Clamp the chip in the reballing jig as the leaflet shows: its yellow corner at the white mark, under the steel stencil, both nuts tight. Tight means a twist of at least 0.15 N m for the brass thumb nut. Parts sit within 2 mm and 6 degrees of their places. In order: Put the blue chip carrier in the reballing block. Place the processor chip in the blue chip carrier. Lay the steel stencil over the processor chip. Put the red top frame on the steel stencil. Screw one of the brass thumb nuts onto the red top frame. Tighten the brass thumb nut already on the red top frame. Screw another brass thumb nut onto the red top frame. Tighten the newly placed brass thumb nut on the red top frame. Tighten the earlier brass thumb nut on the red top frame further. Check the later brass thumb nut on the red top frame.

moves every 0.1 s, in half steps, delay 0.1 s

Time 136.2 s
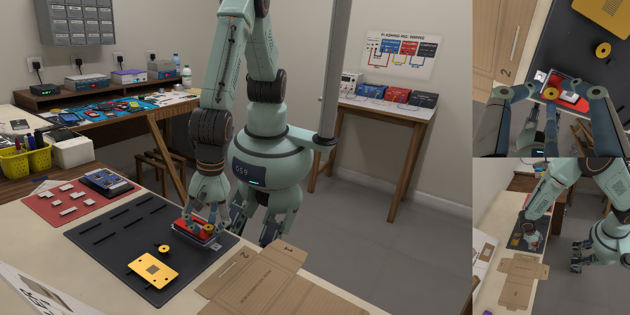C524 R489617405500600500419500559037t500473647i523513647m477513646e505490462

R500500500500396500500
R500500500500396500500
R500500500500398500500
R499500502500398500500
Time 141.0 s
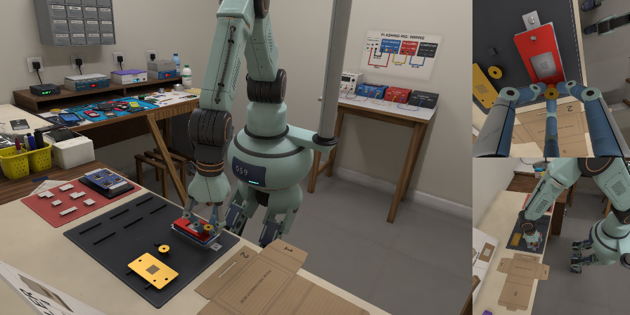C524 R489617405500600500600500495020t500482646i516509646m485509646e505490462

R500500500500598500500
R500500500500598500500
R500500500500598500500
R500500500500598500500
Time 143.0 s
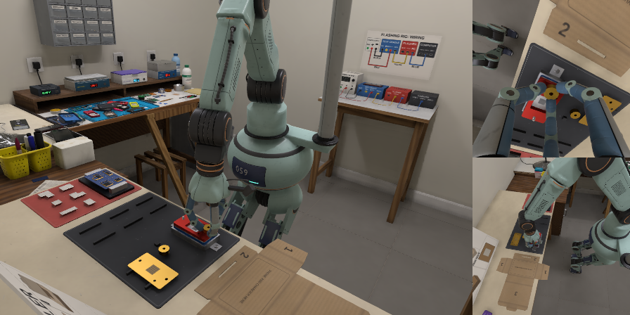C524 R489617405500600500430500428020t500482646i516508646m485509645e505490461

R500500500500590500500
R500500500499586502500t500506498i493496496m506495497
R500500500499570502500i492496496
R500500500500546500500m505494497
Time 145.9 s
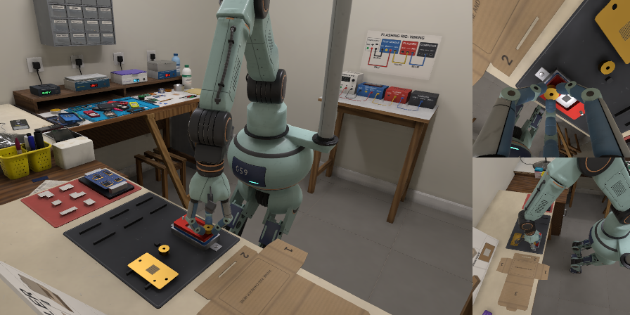C524 R490617405500600500409500542019t500483646i514509645m484508645e505490461

R500498500500526500500
R500498500500526500500
R498498499500524500500
R497498501500524500500
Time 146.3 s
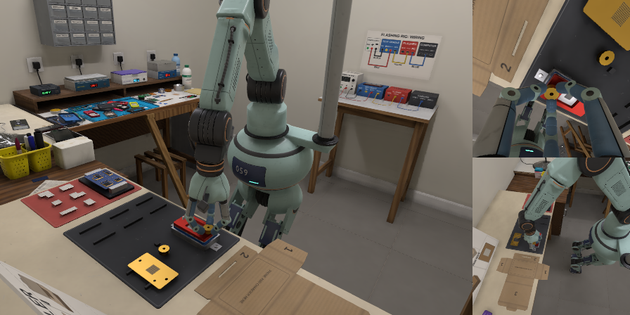C524 R490617405500600500418500558019t500483646i515508646m485509645e505490461

hold
R500498500500506500500t500514493i480495490m516486489
hold
hold
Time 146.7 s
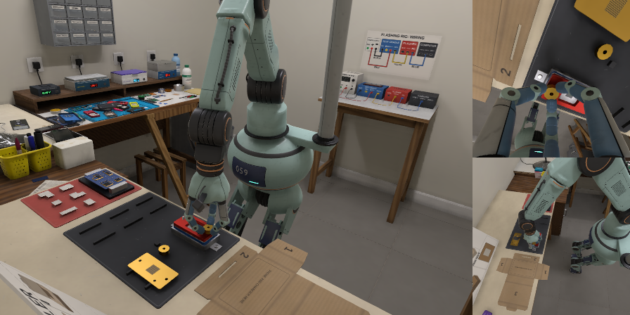C524 R490617405500600500424500565019t500483646i516508646m485510645e505490461

R500498500500510500500
R500498500500520500500
R500498500500524500500
R500498500500524500500
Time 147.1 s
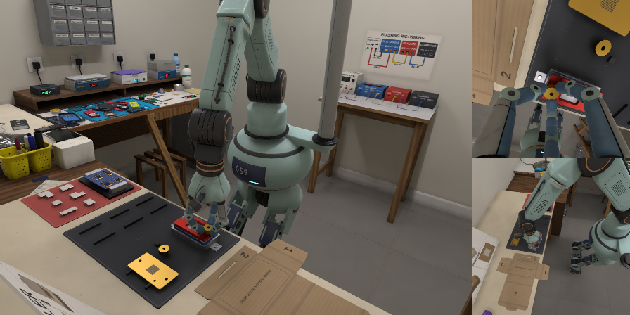C524 R490617405500600500430500571019t500483646i516508646m485510645e505490461

R500498500500524500500
R498498499500524500500i479496490m515484489
R498498499500524500500
R500500500500522500500
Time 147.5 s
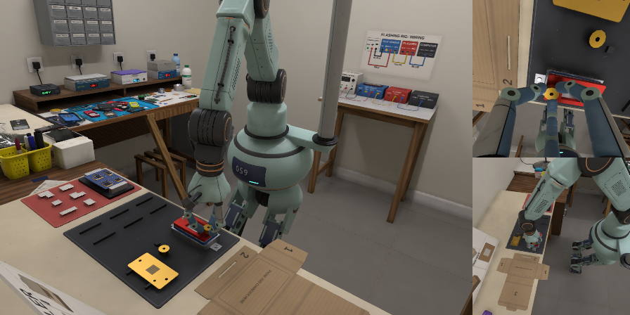C524 R489617405500600500443500582019t500483646i515507646m485511645e505490462

R499500502500514500500
Ri480498491m515481488
hold
Ri480500491
R502498501500504500500
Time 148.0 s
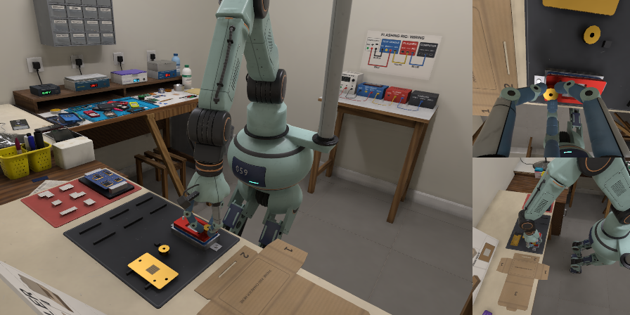C524 R489617405500600500450500587019t500483646i515506645m485511646e505490462

R502498501500510500500
R502500501502518501500m515480488
R502500501502522501500
R502498501500522500500i479501491m514479487
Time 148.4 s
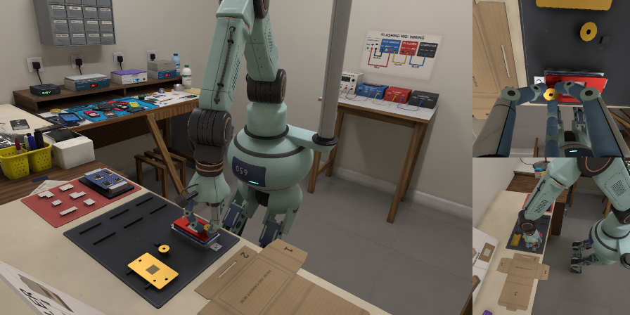C524 R489617405500600500458500591019t500483646i515507646m485511646e505490461

R502498501500524500500i479501490m517483487
R501500503500522500500
R501500503500514500500i482492489m519497491
Ri482490489m519500492
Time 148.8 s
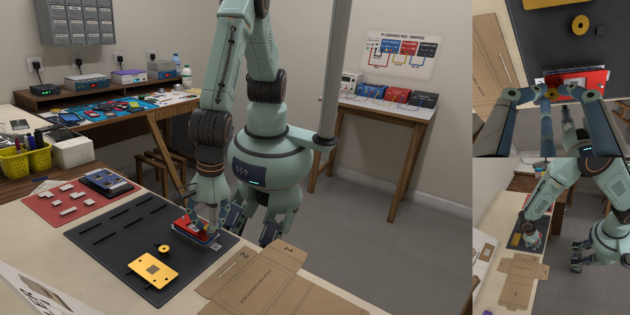C524 R490617404500600500472500596018t500485645i513513646m483496642e505490461

Ri481488488m516507496
Ri481487488m515509497
Rt500509496i486490492m511504498
Rt500503499i495497498m504501499
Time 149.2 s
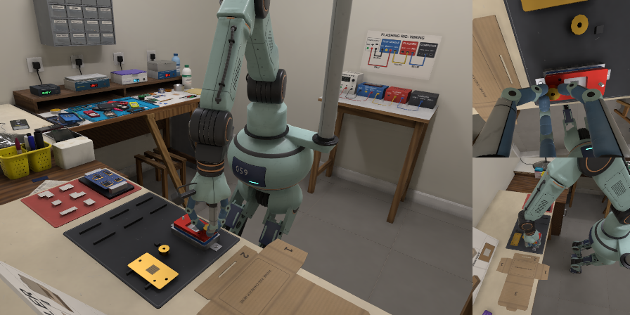C524 R490617404500600500473500596017t500485645i515512646m485495641e505490461

Rt500499500i500501500m499500500
Rt500497500i502502500m497502500
Rt500496499i503503500m496503500
R499500502t500492500i507503500m492512503
Rt500491500i506501500m490514505
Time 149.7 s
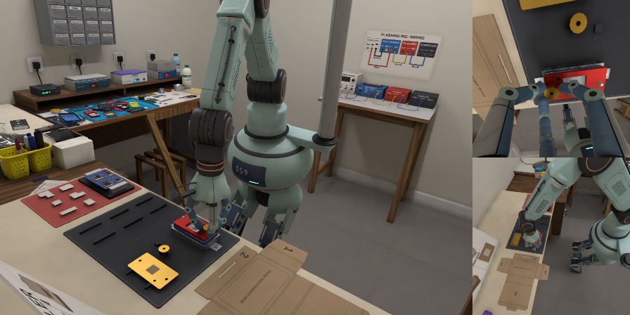C524 R490617405500600500473500596025t500480646i518514646m481496641e505490462

Rt500494501i504499500m494516505
R500500500500498500500t500498500m500509502
R500500500500484500500m502504501
R498500499500468500500t500501500m502501500
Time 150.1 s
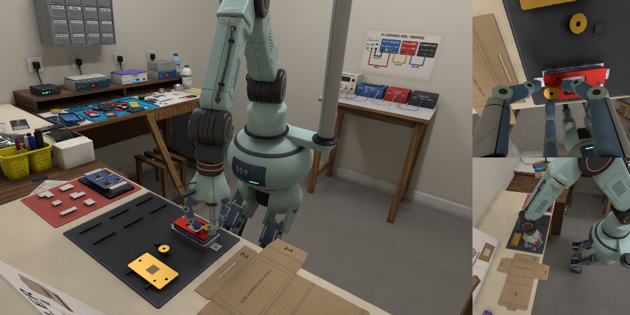C524 R489617405500600500469500595038t500473646i523514647m476513646e505490462

R498502499500446500500
R500502500500432500500
R502500501500440500500
R502500501500458500500
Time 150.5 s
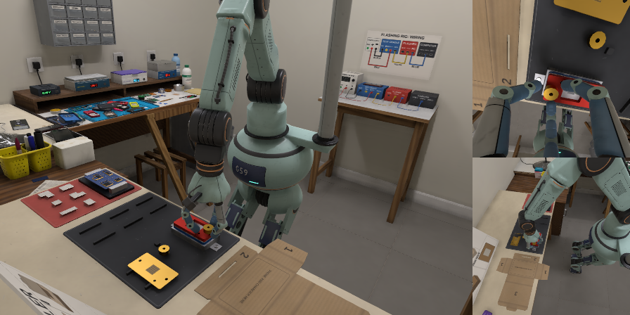C524 R489617405500600500435500576037t500474646i523514647m477513646e505490461

R500500500500478500500
hold
hold
hold
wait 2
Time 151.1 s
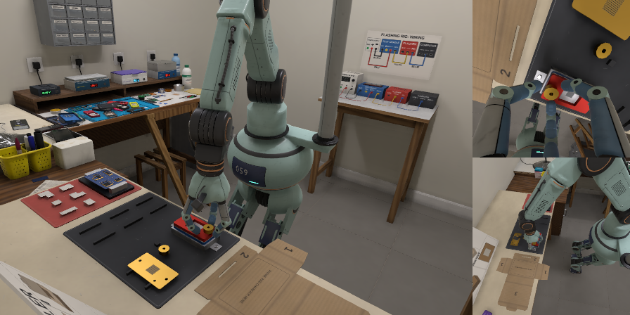C524 R489617405500600500425500566037t500474646i523514647m477513646e505490461

hold
R500502500
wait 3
Rt500511500i490494500m510494500
hold
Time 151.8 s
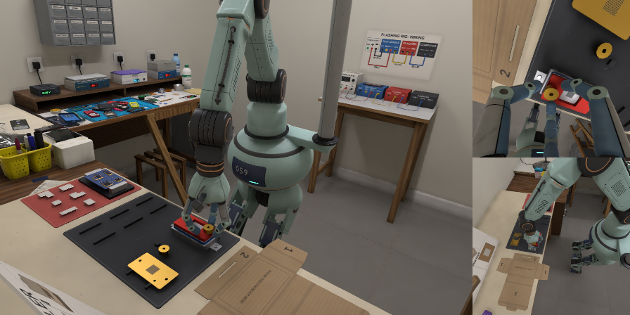C524 R489617405500600500425500566036t500474646i522514647m477513646e505490461

Rt500512500i490493500m510494500
Rt500502499i496497498m504498498
R500500500t500511493i486491490m515492490
Rt500519487i476486481m524486481
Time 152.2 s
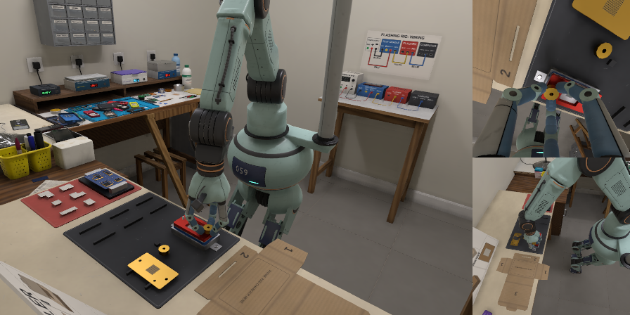C524 R489617405500600500425500566017t500484646i514508646m485508646e505490461

Rt500522486i472485479m527484479
Ri473485480
R500496500500502500500
R500496500500510500500t500520488
R501496498500516500500
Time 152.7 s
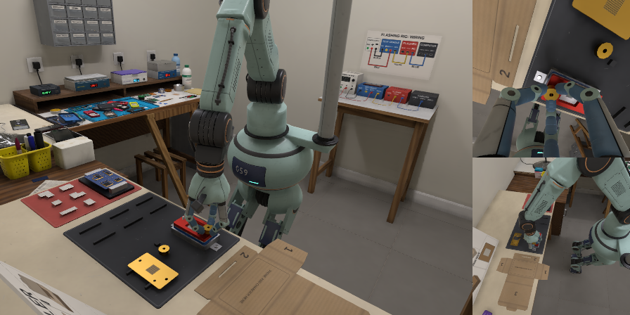C524 R489618405500600500425500567015t500485645i514508645m486508645e505491461

R501496498500516500500
R500496500500516500500
R500496500500516500500
R500496500498516499500i472488480m524482481
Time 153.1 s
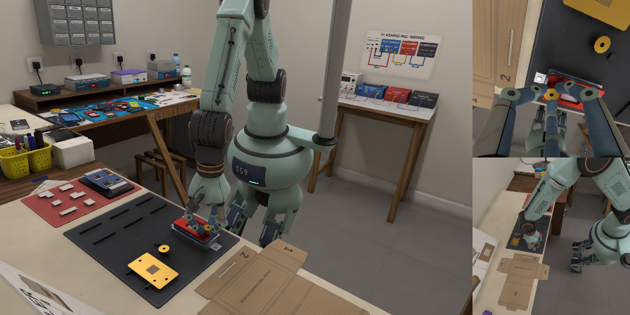C524 R490618405500600500434500575015t500485645i515507645m487509645e505491461

R500496500498516499500
R500494500500514500500
hold
Ri470490480m522480481
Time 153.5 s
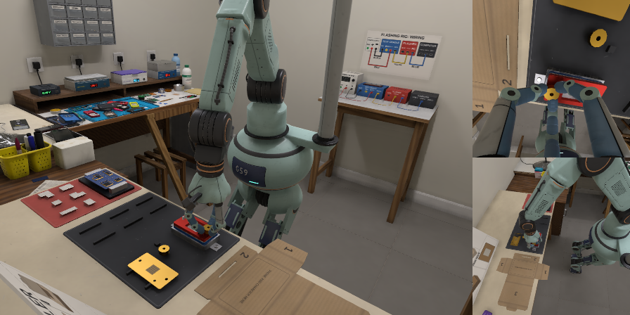C524 R490618405500600500442500582016t500485645i515506645m488510645e505490461

R498496499
hold
R500496500500504500500i469491480m522478481
R500496500500510500500
R498496499500516500500
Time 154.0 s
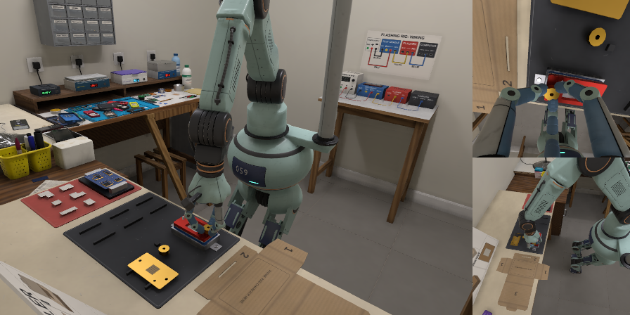C524 R490618405500600500444500583016t500485645i515506645m488510645e505490461

R500496500500518500500i469492480m521477481
R502496501500516500500m522476479
R502496501500516500500
R502496501500512500500i470494481m522475479
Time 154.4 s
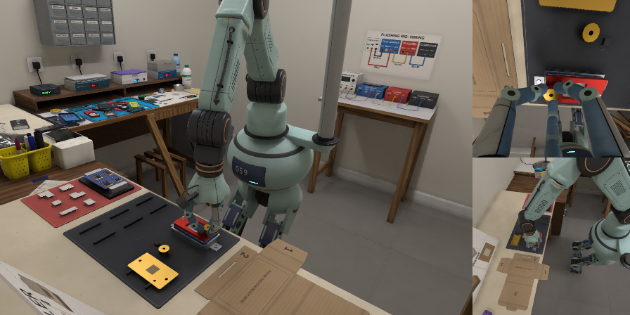C524 R489617405500600500454500589015t500485645i514505645m487511646e505490461

hold
Ri470496481m521473479
R503496502500502500500
hold
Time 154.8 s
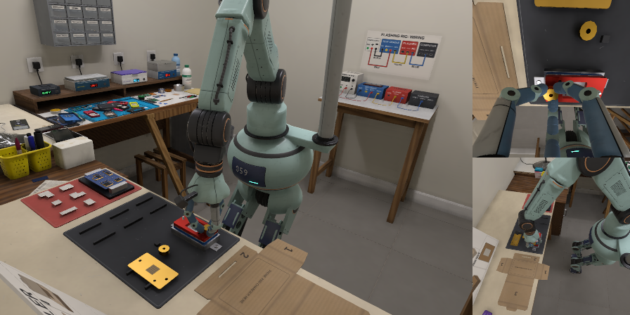C524 R489617405500600500457500591015t500485645i514505645m487511646e505490461

Rt500511495i485495492m513486491
Rt500501500i499500500m501500500
Rt500498500i502501500m498501500
Rt500496500i502503500m496501500
Rt500490500i507507500m490503500
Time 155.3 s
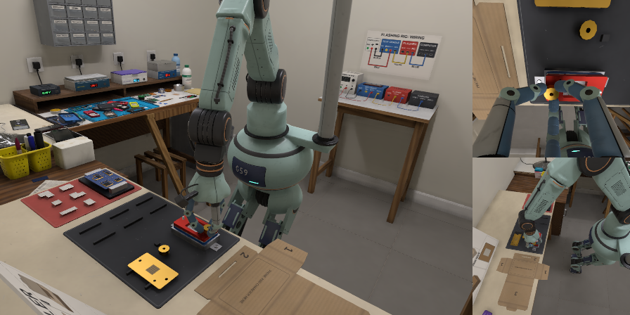C524 R489617405500600500458500591021t500482646i517505646m486513646e505490461

Rt500489500i508509500m489502500
Rt500493500i508508500m493501500
Rt500497501i504504501
R500498500i501501501
